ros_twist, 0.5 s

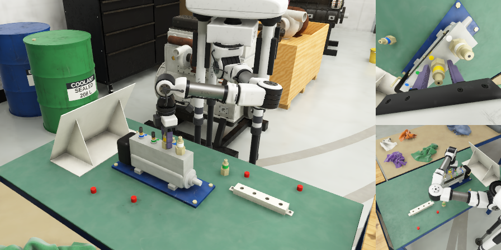R 678 -122 182, 0 0 -100, 78 62 0, 44. Base. Camera 1612 250 809, -83 -26 -48, -30 95 1

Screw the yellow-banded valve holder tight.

twist: {linear: {x: 0.000, y: 0.000, z: 0.000}, angular: {x: 0.00, y: 0.00, z: 1.50}}
gripper: {position: 0.044}
cmd_vel: {linear: {x: 0.000, y: 0.000}, angular: {z: 0.000}}
